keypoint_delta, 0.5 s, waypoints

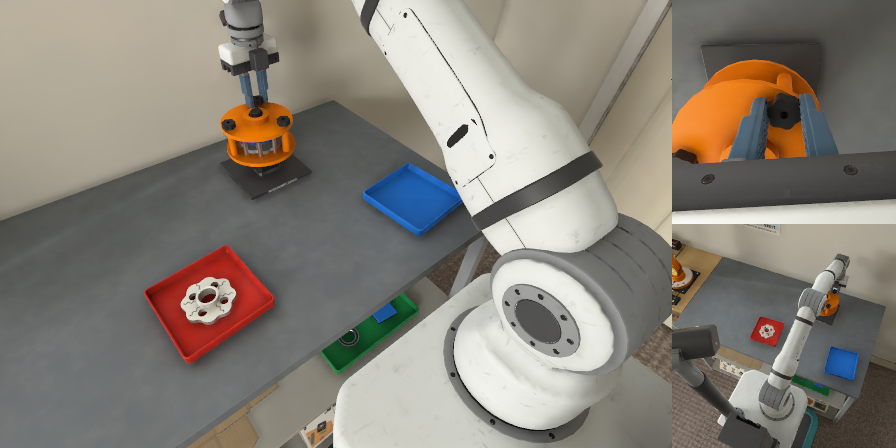R -175 392 769, 0 100 0, 75 0 66, 25. Base. Camera 541, 0 72 70, 100 0 0

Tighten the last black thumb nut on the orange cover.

R499499499514501531487501469 B500500500
